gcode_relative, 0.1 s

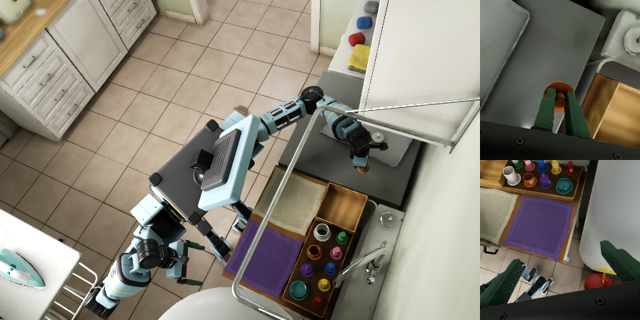R 340 -252 317, 42 40 -82, 69 -73 0, 110. L 506 498 139, 20 9 -98, 44 -90 0, 15. Base. Camera 800 -235 1596, -43 25 -87, 71 68 -16

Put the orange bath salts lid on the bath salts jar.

T2 G91 G1 X0.7 Y-22.1 Z2.2 A-0.1 B0.1 C-0.8 S9.3
